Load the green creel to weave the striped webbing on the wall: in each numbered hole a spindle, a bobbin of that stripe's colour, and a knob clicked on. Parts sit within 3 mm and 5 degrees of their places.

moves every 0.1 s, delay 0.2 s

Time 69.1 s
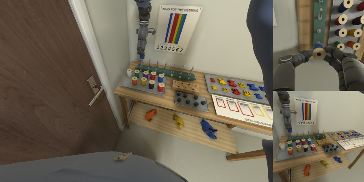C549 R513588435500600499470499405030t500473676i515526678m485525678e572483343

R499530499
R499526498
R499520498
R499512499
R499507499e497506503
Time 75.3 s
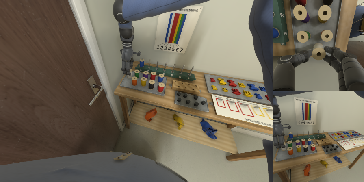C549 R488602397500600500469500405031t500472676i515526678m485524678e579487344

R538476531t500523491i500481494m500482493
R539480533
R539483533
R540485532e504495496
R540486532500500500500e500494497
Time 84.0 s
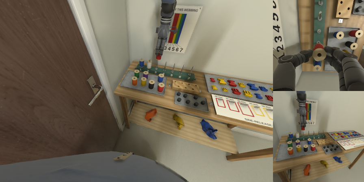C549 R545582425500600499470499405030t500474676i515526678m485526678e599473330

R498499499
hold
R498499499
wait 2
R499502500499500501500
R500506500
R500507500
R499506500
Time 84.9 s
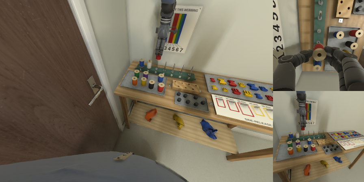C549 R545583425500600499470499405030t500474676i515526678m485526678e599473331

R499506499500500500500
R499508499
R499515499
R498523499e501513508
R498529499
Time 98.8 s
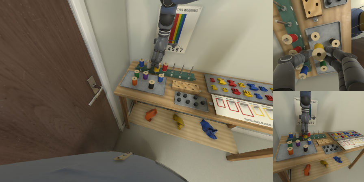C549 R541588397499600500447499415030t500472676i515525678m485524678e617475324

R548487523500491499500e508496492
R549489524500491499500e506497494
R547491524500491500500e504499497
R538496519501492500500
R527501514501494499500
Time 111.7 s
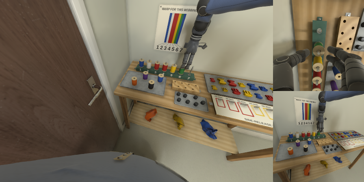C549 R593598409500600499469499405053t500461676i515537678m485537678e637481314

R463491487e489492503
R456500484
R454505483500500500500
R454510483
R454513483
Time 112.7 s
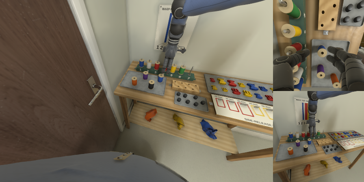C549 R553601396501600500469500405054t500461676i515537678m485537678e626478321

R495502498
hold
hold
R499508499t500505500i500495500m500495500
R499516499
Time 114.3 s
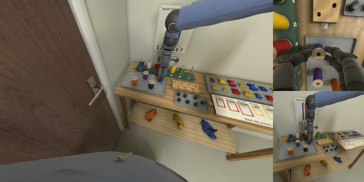C549 R549614394500600500469500405034t500470676i515527678m485526678e625487326

R501472500t500523491i500481493m500482494
R510464502i500480493
R522464503
R533467506
R540470507e514486480
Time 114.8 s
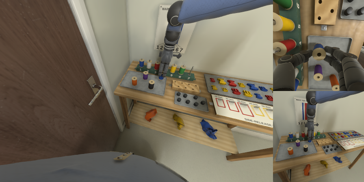C549 R551605394500600500469500405031t500472676i515526678m485525678e626481322

R544474508499500499500
R545476508
R546479508
R547480508
R548482508e510495486
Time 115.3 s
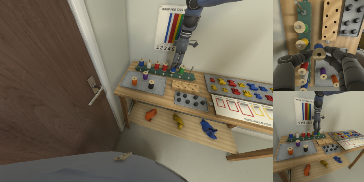C549 R572590398500600500469499405031t500472676i515526678m485525678e633474312

R548483509e508495488
R546485508e507497491
R544489508e507500494
R535497506
R523503504
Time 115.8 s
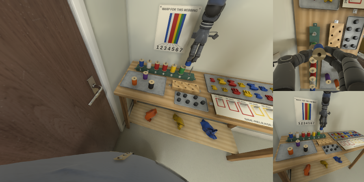C549 R598582403500600499469499405031t500472676i515526678m485525678e640471304

R511504501500500499500
hold
hold
hold
hold
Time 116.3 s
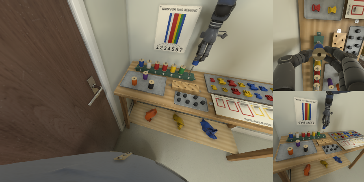C549 R610582405500600499469499405031t500473676i515526678m485525678e642473302

hold
R499502500
R499505499499500501500
R499506499
R499506499
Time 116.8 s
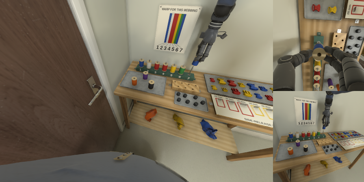C549 R610583405500600499470499405031t500472676i515526678m485525678e642473302

R498507499
R498508499
R498514499
R499522499
R499528499e505516508
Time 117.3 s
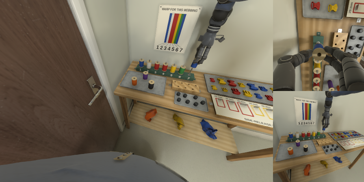C549 R610588405499600498469498405031t500473676i515526678m485525678e643475304

R499530499e504516508
R499525499
R498520499
R499512499
R499507499
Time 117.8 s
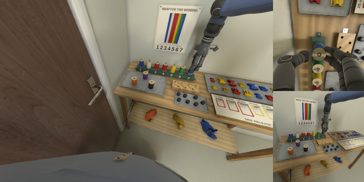C549 R610603405499600498469498405031t500473676i515526678m485525678e645482307

hold
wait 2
Rt500512496i500490497m500491497
R498497499t500501500i500499500m500499500
Rt500499500i500501500m500501500
Rt500498500i500503500m500503500
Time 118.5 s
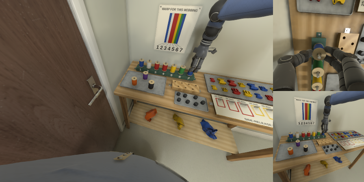C549 R610606405499600498470498405031t500472676i515526678m485525678e646485308

Rt500497500i500504500m500504500
R499496500t500494500i500507500m500507500
R499484500
R499472498
R499469490i500501500
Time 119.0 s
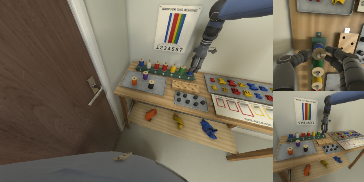C549 R610605405499600498470498405041t500468676i515531678m485530678e646484307

R499475481
R499487467e515491476
R500497455500500500500e523496469
R500507448e528503467
R500512447500500500500e529507468
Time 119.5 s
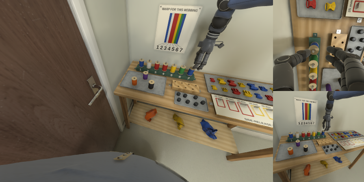C549 R610594397499600499470499405048t500464676i515535678m485534678e649478299

R500515448e528509469
R499516449e526511470
R499517448e525513470
R500517448500500500500e524514469
R500518449e523515470
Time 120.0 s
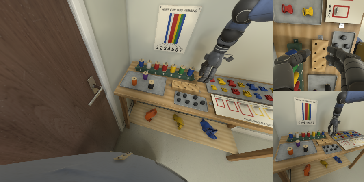C549 R610601370500600500470500405048t500464676i515535678m485534678e663480281

R500520451e521517472
R499521459e518517479
R499519469
R499511484
hold
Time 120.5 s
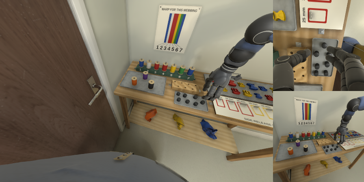C549 R610612345500600501470501405048t500464676i515535678m485534678e675487266

hold
R499498499
hold
hold
R499504500t500504500i500494500m500495500
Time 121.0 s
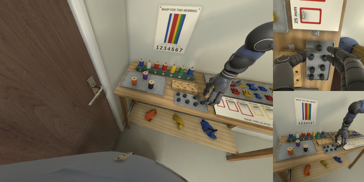C549 R611615341500600500470500405048t500464676i515535678m485534678e677490264

R500509500e505515503
R500511499t500504500i500494500m500495500e508521502
R500510499t500504500i500494500m500495500e508520501
R499508499t500504500i500494500m500495500e505514502
R498507499t500504500i500494500m500495500
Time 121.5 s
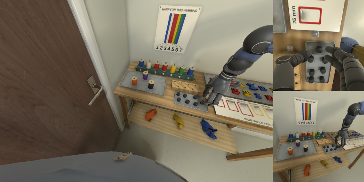C549 R611618341500600500470500405039t500468676i515529678m485530678e678494265

R498506499t500504501i500494500m500495500
R499506499t500504501i500494500m500495500
R499504499t500504500i500494500m500495500
R499502500t500506500i500494500m500495500
Rt500506500i500494500m500495500
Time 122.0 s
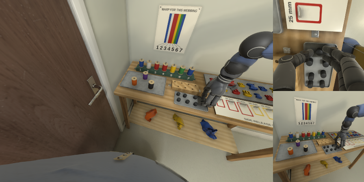C549 R611623341500600500470500405026t500474677i515521678m485523678e679498267

Rt500505500i500494500m500495500
Rt500501500i500494500m500495500
R498497499t500506498i500495498m500496499
R498485500t500517493i500488494m500489495
R496473503t500528486i500481490m500482491
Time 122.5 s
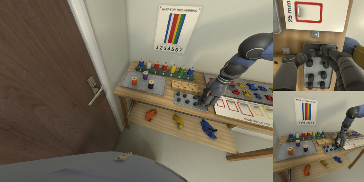C549 R611624341500600500470500405014t500479677i515514679m485517679e679498267

R486470512t500529485i500480489m500480490e488483509
R474476522i500481491m500479491e480480525
R464480533t500526487m500477490
R460483537
R459486537t500525488i500483493
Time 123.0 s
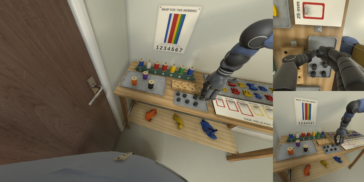C549 R605613346500600500470500405008t500483675i515510676m485517678e674491271

R459487537e467488542
R459488537
R459488538
R459489539
R459490538e463495537
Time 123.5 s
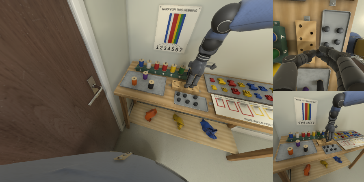C549 R585606366500600499470499405008t500483675i515510677m485517678e657483294

R458490538e461494535
R458489538
R459489537m500476489
R459489538
R458490538e452493528
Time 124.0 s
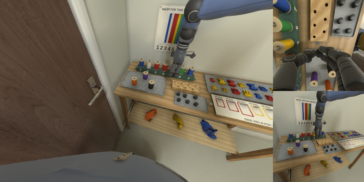C549 R563601387500600499470499405008t500483675i515510677m485517678e636480314

R458490538e449491525
R458488537
R459489538
R459490538
R459490538
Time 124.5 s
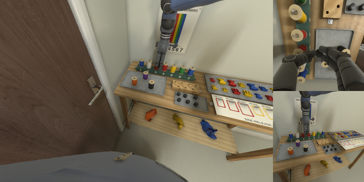C549 R542596407500600499470499405008t500483675i515510677m485517678e612477328

R458490538e444506522
R459492538e442508520
R463495533
R471498526
R484499515
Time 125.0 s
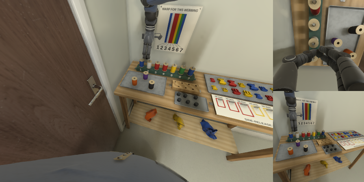C549 R521591428500600499470499405008t500483675i515510677m485517678e583480339

R494499504
R500498499
Ri500484493m500475488
hold
hold
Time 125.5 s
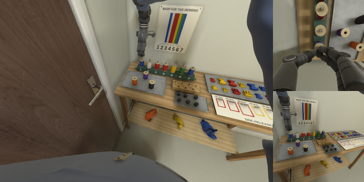C549 R513591435500600500470500405008t500483675i515510677m485517678e572483343

R498501499496500493500
R497502499493500488500
R493506500495500490500
R496510499
R501510498
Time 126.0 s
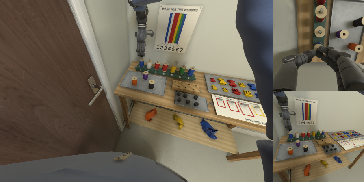C549 R513591435508600495469497405008t500483675i515510677m485517678e560483344

R502508498
R501507499
R499508499
R498510499
R499512499
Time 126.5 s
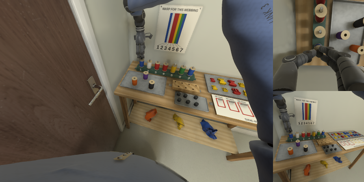C549 R513596435511599493469497405008t500483675i515510677m485517678e556486345

R500516499
R499519499t500526487i500482491m500479491
R498519499
R498518499
R498510499
